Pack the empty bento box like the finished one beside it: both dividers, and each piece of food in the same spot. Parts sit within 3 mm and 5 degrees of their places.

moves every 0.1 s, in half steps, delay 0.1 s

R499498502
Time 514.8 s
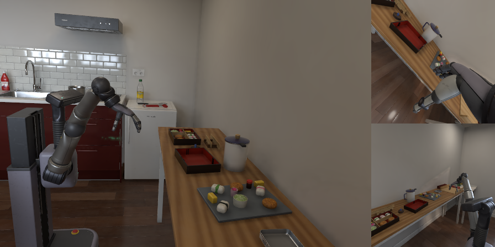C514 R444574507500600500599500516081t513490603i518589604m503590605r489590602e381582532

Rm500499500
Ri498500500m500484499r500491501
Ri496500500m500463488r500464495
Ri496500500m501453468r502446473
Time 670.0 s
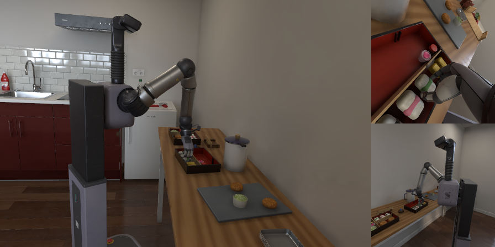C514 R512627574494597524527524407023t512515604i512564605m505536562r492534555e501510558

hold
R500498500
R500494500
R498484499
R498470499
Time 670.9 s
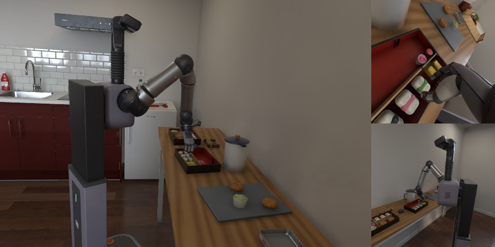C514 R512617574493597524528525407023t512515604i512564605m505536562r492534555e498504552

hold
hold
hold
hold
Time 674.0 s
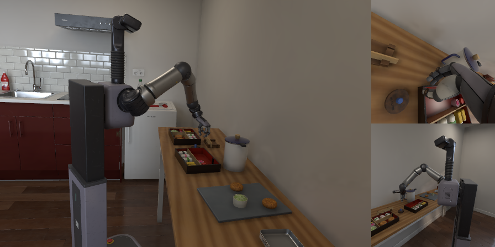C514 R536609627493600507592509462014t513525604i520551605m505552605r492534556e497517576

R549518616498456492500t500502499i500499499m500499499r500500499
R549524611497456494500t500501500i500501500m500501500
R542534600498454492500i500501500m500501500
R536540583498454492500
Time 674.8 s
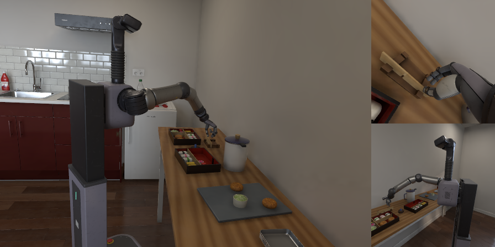C514 R549619654499600500599501511013t513526604i520552605m505552605r492534556e498541589

hold
hold
hold
hold
hold
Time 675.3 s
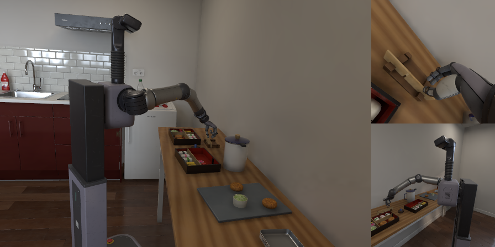C514 R549620655500600500599500514013t513526604i520552605m505552605r492534556e498541589

R497510501502500501500
R497522501
R497532501
R497532498
R498528499
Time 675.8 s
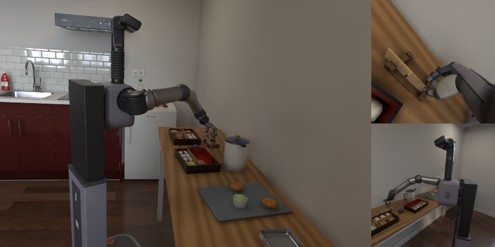C514 R549623655500600500599500514013t513526604i520552605m505552605r492534556e498545590

R498522499
R498514499
hold
R497502501
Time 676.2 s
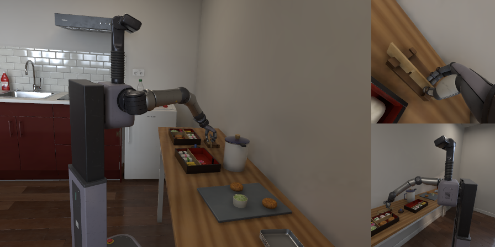C514 R549627655500600500599500514013t513526604i520552605m505552605r492534556e498547590

R497500501
Rt500504500i500497500m500496500
Rt500505500i500496500m500495500
Ri500496500m500495500
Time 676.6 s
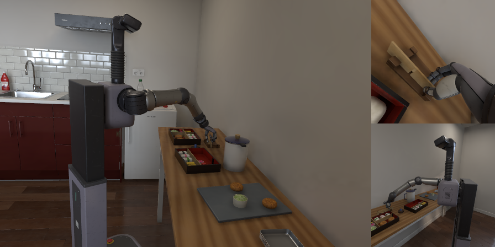C514 R549628655500600500599500514010t513528604i520551605m505551605r492534556e498547590

Rt500504500i500496500m500495500
Rt500504500i500496500m500495500
Rt499504500i500495500m500495500
Rt499500500i500495500m500500499
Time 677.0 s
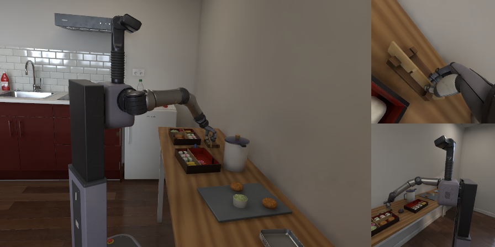C514 R549628655500600500599500514002t513532605i520546605m505546606r492534556e497547590

Rt500505498i499499499m500498498r500500499
Rt501511496i499498498m500496497r500500498
Rt502517494i498496497m499493497r500500497
Rt502515494i499494497
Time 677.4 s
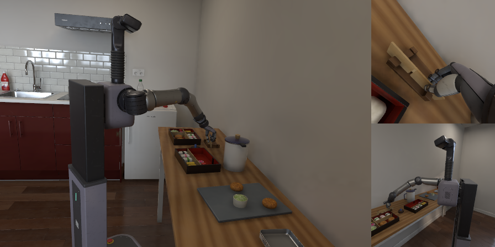C514 R549628655500600500599500514000t513533604i520546605m506545605r492534555e498547590

Rr500500498
Rr500500498
Rr500500498
hold
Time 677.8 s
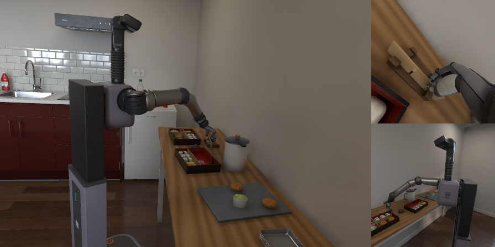C514 R549628655500600500599500514000t513533604i520545605m505545605r492534551e498547590

Ri498494498r500500498
R498494499
R498482499
R498464499r500501498
R498440499
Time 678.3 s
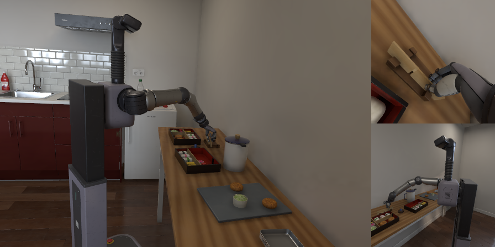C514 R549625655500600500599500514000t513534604i520545605m505545605r492534549e498546590

R497424498500498500500
R498426496503492499500e501436482
R495440493506484497500t501513495i499493497r500501499e501434478
R495452481506472494500e508432461
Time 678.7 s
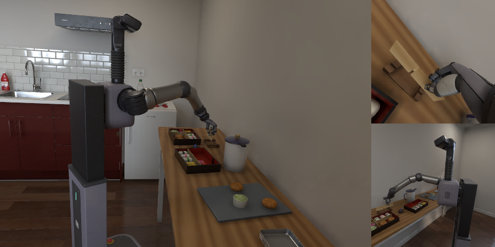C514 R549614654500600502598499518000t513534604i520546605m505545605r492535548e498535587

R490456465504462493500e511424449
R488460449501456494500e512424438
R485468438501454494500e511428433
R481476432500454496500
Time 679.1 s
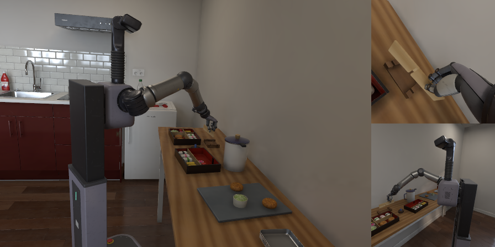C514 R548607647504600504591495541000t513533604i520545605m505545605r492536547e500523578

R480482426502452497500
R479486421503452499500
R477490415504452500500
R477492411506454501500
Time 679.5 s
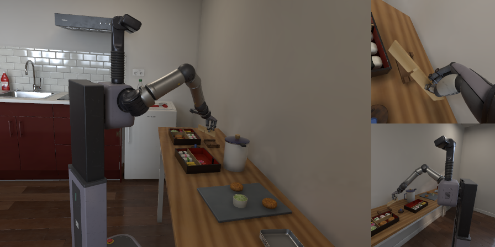C514 R545605634504600507576492565000t513533604i520545605m505545605r492536547e503514563

R477494408506454501500
R478496406507454500500
R477498404504454500500
R476500401504454500500
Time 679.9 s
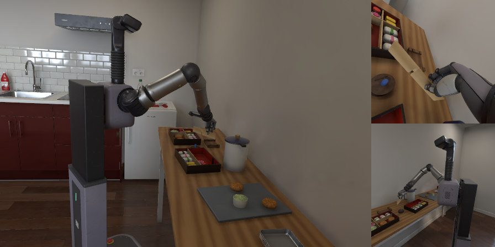C514 R541604618502599512556489582000t513533604i520545605m505545605r492536547e507514541

R474502400504452500500
R474506400503452499500
R475510403500452500500
R477512411497454498500
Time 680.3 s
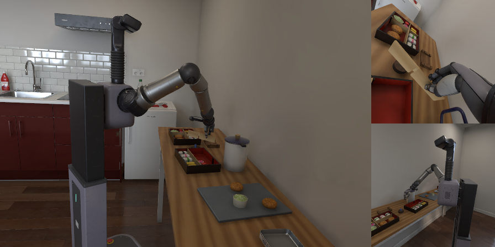C514 R537605601498599514530487594000t513533604i520545605m505545605r492536547e505514527

R480516422494454499500
R485518438492454498500
R490520453490454497500e503496515
R491520467489454496500
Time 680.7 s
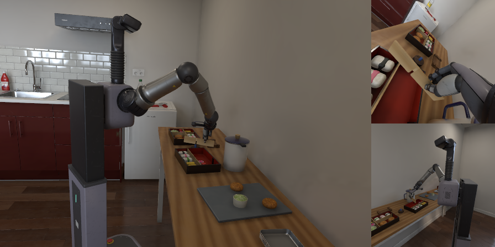C514 R534608589496599510503490599000t513533604i520545605m505545605r492536547e504513524

R493518480487456495500
R493516489488458493500
R496510495488464493500
R497506498491476495500
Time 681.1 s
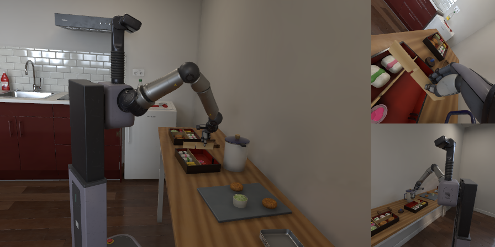C514 R534611586498600502478498597000t513533604i520545605m505545605r492536547e505513530

R498502499
hold
hold
R497498501500500500500
B499499500
